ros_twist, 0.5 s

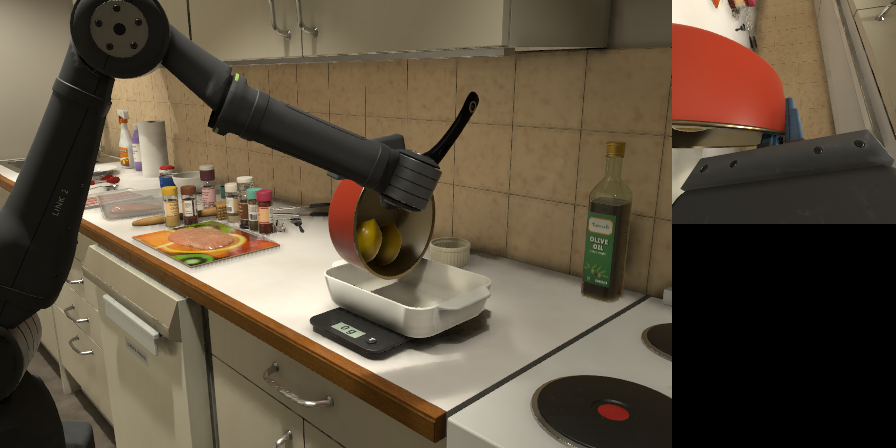R 508 397 264, -19 98 -7, -17 4 99, 6. Camera 521 -623 430, -9 96 -26, 100 9 -2

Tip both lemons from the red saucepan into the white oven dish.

twist: {linear: {x: 0.055, y: -0.052, z: -0.007}, angular: {x: 0.28, y: 0.29, z: 0.01}}
gripper: {position: 0.000}
